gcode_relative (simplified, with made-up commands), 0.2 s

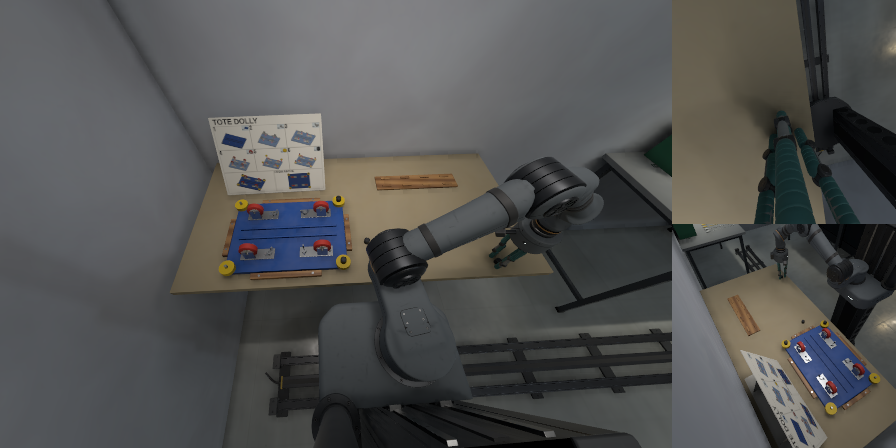R 309 -423 18, -1 0 -100, -87 -49 1, 34. Base. Camera 11 165 731, 56 -4 -83, -6 -100 0

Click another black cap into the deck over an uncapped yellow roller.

G91 G1 X0.2 Y0.2 Z-0.7
